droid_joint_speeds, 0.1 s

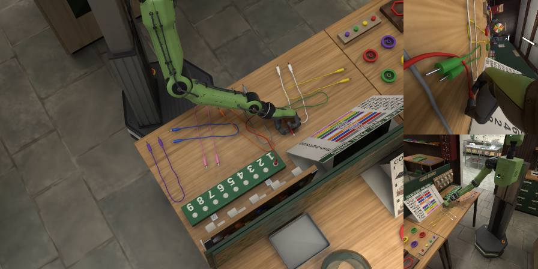R joints -2 32 67 -15 -22, 484 -505 821, 28 -68 -68, 93 37 0, 1, tips 17 35 105, 18 58 106, 7 44 73, -10 41 65. Torso joints 833. Base. Camera 135 -1114 2512, 0 36 -93, 99 -15 -6

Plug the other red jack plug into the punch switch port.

[0.01, 0.00, -0.01, 0.01, 0.00, 1.00, 0.000, 0.000, 0.000, 0.000, 0.000, 0.000, 0.001, 0.001, -0.018, 0.000, 0.000, -0.013, 0.000, 0.000, 0.000, 0.00]
